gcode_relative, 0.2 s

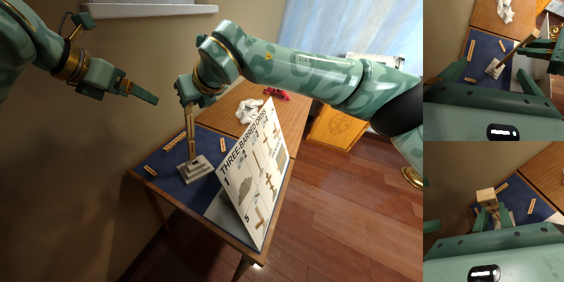R 574 82 319, 57 44 -69, 58 -82 -4, 23. L 535 207 354, 58 -40 -71, -51 -86 8, 110. Base. Camera 174 4 523, 75 3 -66, 4 -100 0

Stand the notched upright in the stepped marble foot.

T1 G91 G1 X0.1 Y1.8 Z-6.8 A-1.5 B-1.0 C0.6 S0.2
